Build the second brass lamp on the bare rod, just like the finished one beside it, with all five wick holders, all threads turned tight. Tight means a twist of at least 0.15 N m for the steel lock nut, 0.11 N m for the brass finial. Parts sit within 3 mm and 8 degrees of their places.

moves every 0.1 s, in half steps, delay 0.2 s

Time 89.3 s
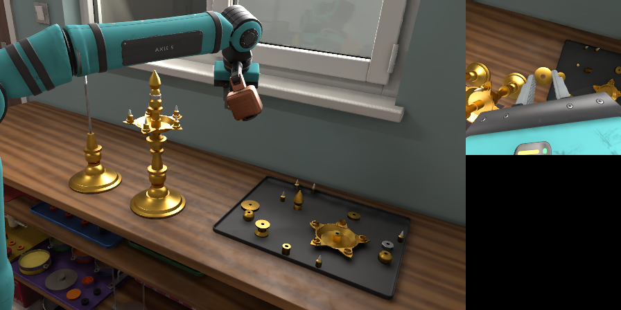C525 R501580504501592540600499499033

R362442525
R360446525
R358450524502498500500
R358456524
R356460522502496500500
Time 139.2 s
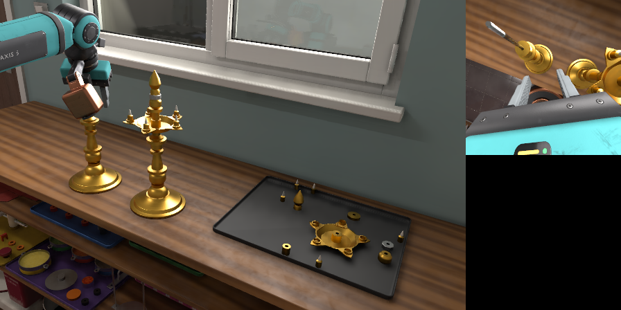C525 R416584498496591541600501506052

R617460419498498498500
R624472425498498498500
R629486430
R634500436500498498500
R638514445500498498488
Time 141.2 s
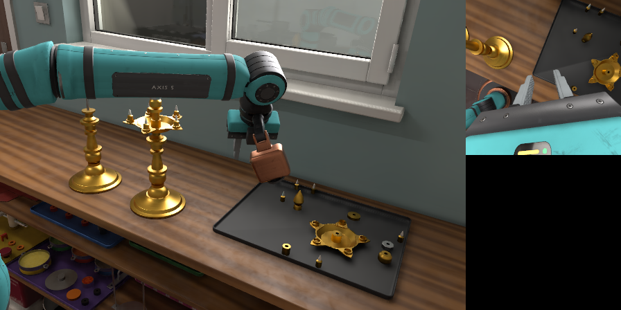C525 R520604462495591540599501510040

R625572486502500498500
R623572485
R623572487
R623574487
R623574487
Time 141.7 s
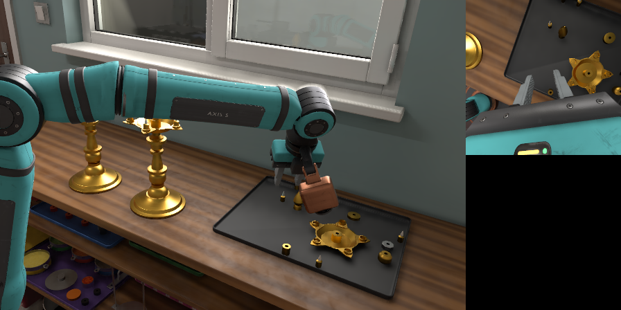C525 R546619460495591541599500511040

R621576487
R611576488
R593574490
R567566491
R536556494
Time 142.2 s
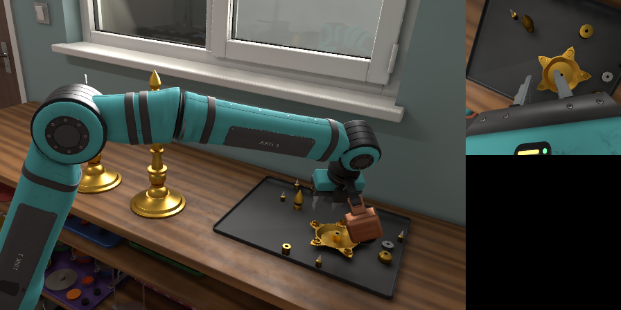C525 R571635457495591541599500511040

R514542497
hold
hold
hold
hold
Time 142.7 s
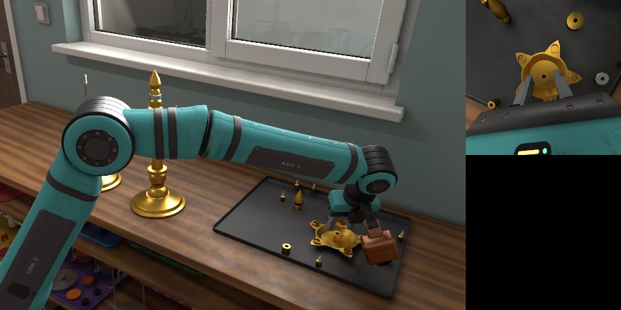C525 R577645457496591541599500510040

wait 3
R496496500
hold
hold
R498496498
hold
hold
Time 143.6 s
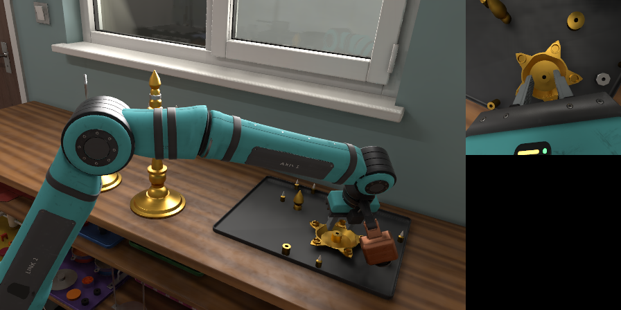C525 R577645457496591541599500510040

R498512498
R498528498
R498542498
R498542498
R496530498
R498514498
hold
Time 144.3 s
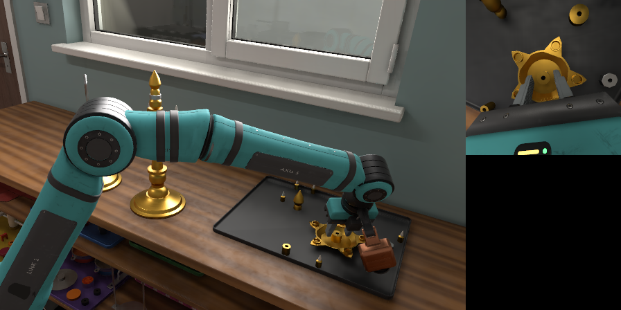C525 R577651457496591541599500510040

R498498498498500500460
hold
hold
hold
hold
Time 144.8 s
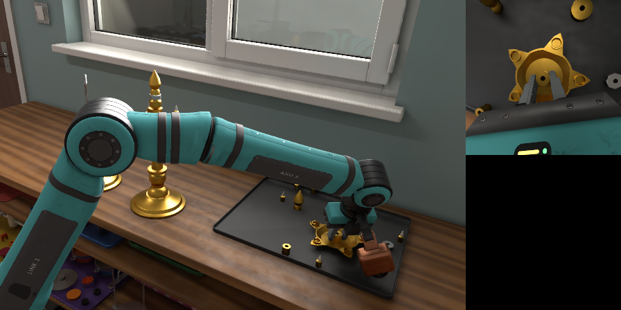C525 R577653457496591540599500510026

hold
R498480498
R496458500
R487430507
R473410515
R449398530
R430396544
R413398556
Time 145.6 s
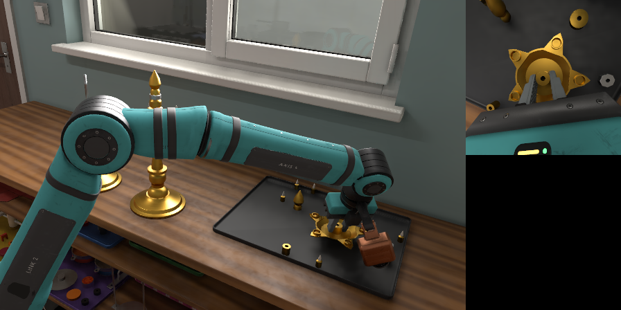C525 R574641459496592540599500510026

R406404560502500500500
R402410563
R400412563
R400412563
R401414564
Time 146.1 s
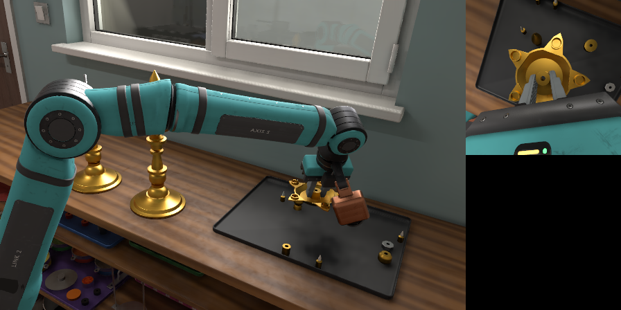C525 R557624470496592540600500510026

R401414566
R401414566
R399412566
R400412564
R400412563502502500500
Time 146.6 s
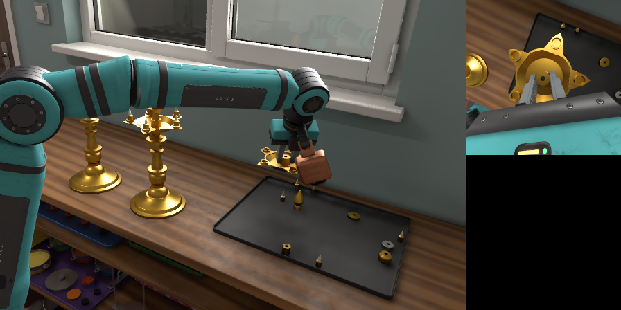C525 R535606485496592540599500510026

R400414564
R399412564
R399414563
R397414563
R395416562
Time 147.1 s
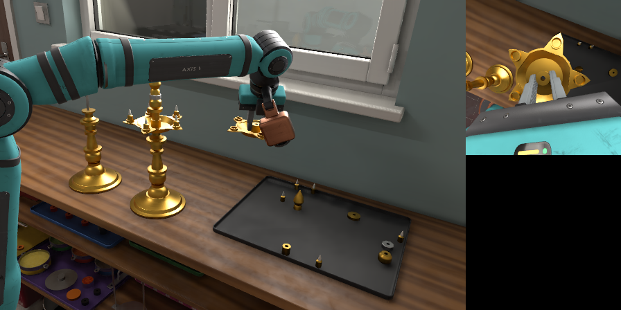C525 R517591497497592540600500509026

R393416560
R392418556500500500500
R390420554
R387420550
R383424549
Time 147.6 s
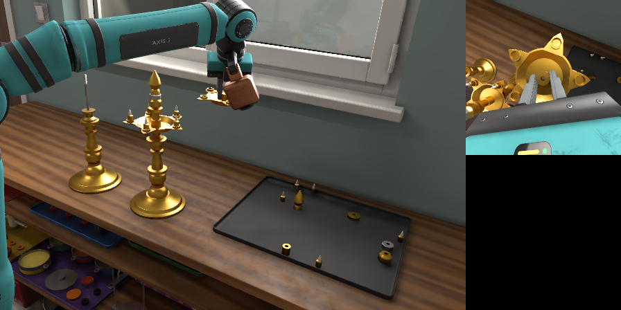C525 R496575510497592540600500509026

R381426547502500502500
R376430542
R374436538502502500500
R369446531
R364454526
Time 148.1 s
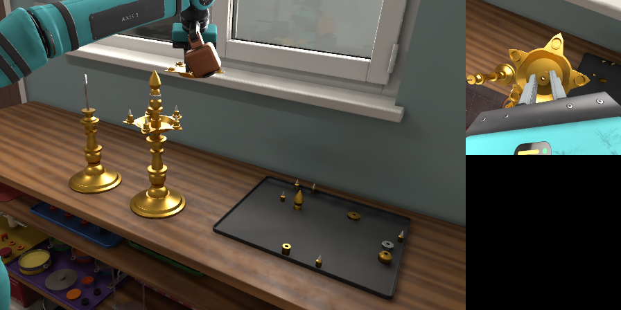C525 R473561520497592540600500508026

R359468517
R356480510502500502500
R355494502500502502500
R356502496
R357512491
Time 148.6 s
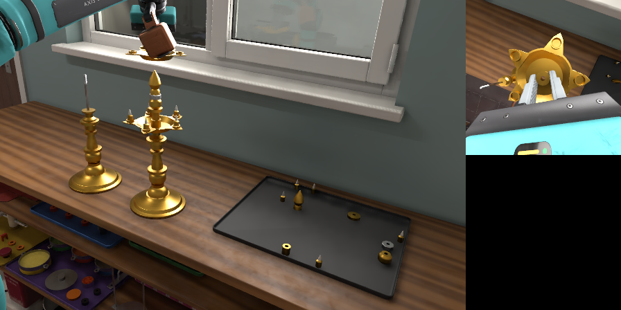C525 R442554525498592540600499507026

R358520485500502500500
R358524484
R362528483
R380532485
R405534488500500502500
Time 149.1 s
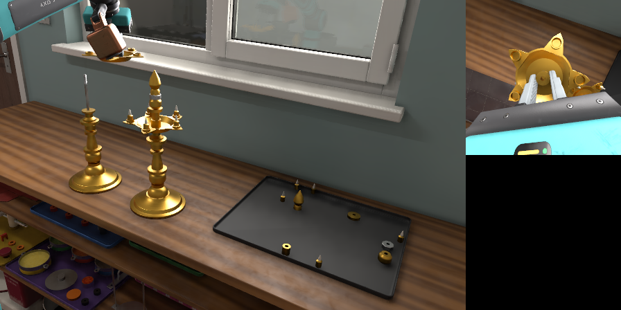C525 R413559523499592540600499505026

R440536492
R469534495
R489524498
hold
hold
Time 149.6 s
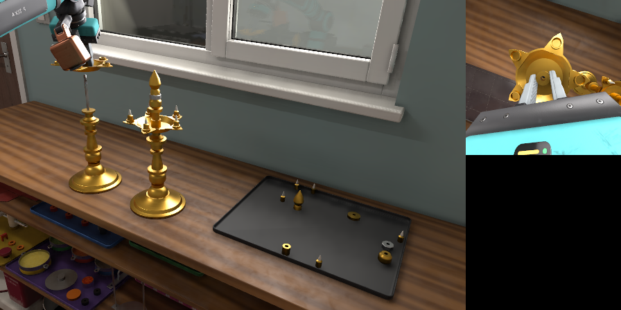C525 R401566521498592540600500504026

hold
hold
hold
R501496496
R501498496502500500500
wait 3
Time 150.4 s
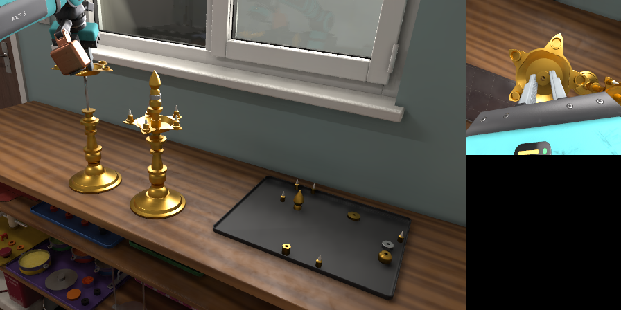C525 R401567521498591540600500505026

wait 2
R499498496
R499502496
R499506496
R500508498
R500508498
hold
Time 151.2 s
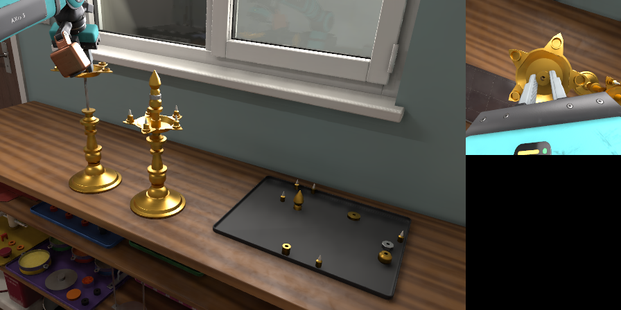C525 R401568521498591540600500505026

hold
hold
hold
R500514498
R500536498
R499572496
